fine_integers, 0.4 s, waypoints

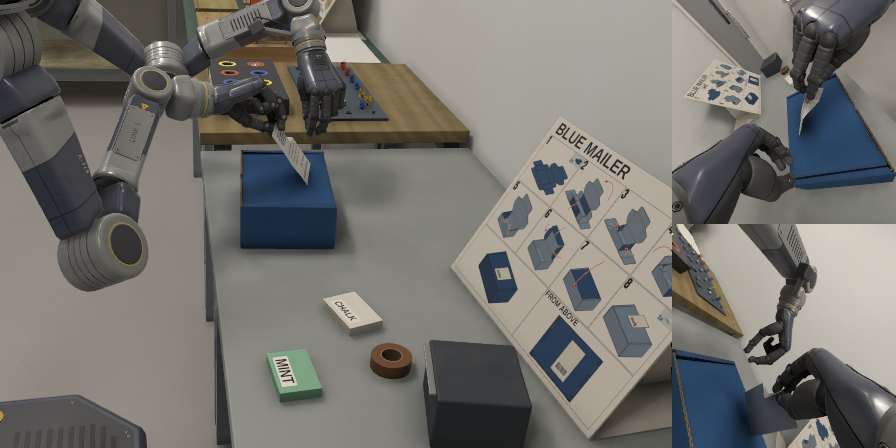R 498 9 172, 72 -7 -69, 63 49 60, 0, tips 15 44 123, 24 51 125, 6 51 124, -10 43 56, -22 42 51. L 587 103 137, -1 0 -100, -20 98 0, 9, tips 15 -35 124, 23 -58 125, 6 -59 126, -9 -40 66, -21 -39 60. Base. Camera 255 -1266 649, 25 86 -45, 97 -24 7
49809,943,17208,12243,20321,4359,0,1465,4439,12283,2398,5089,12462,599,5069,12389,-1037,4293,5594,-2211,4209,5057,58657,10300,13704,3199,-31146,-30,867,1471,-3483,12440,2338,-5829,12536,618,-5871,12556,-945,-4000,6563,-2144,-3917,5968,0,0,0

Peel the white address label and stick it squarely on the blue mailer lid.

49815,1222,16871,10691,21068,3300,0,1538,5724,11767,2107,4400,12123,536,4298,11988,-1072,4242,5573,-2171,4209,5046,58739,10231,13665,3216,-31173,-21,867,1454,-3473,12439,2335,-5825,12537,621,-5860,12558,-944,-4001,6548,-2114,-3915,6017,2,-23,0
